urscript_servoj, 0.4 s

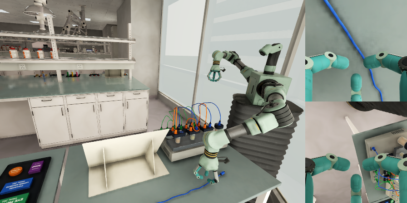R joints 134 48 -110 120 -79 90 129, 375 -165 401, 0 25 -97, 0 97 25, 22, tips 0 -19 132, 17 10 133, -16 10 132. L joints 80 81 -114 74 -100 67 114, 354 641 34, 0 0 -100, -79 62 0, 26, tips 0 21 133, 18 -11 132, -18 -10 132. Torso joints 419. Base. Camera 415 1308 658, 33 -88 -33, -93 -36 4
servoj([2.3468, 0.8445, -1.9226, 2.0983, -1.3736, 1.5641, 2.2482]) # right
rq_move(215) # right
set_thumb([0.000, -0.019, 0.132]) # right
set_index([0.017, 0.010, 0.133]) # right
set_middle([-0.016, 0.010, 0.132]) # right
servoj([1.4005, 1.4142, -1.9835, 1.2883, -1.7372, 1.1778, 1.9895]) # left
rq_move(209) # left
set_thumb([0.000, 0.021, 0.133]) # left
set_index([0.018, -0.011, 0.132]) # left
set_middle([-0.018, -0.010, 0.132]) # left
set_torso([0.419])
set_base([0.000, 0.000, 0.0000])

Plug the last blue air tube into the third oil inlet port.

servoj([2.3468, 0.8455, -1.9230, 2.0994, -1.3741, 1.5639, 2.2484]) # right
set_middle([-0.017, 0.010, 0.132]) # right
servoj([1.2983, 1.3679, -1.9972, 1.2247, -1.6422, 1.0477, 2.0115]) # left
rq_move(208) # left
set_index([0.018, -0.011, 0.133]) # left
set_middle([-0.017, -0.011, 0.133]) # left
set_base([0.000, 0.000, 0.0003])
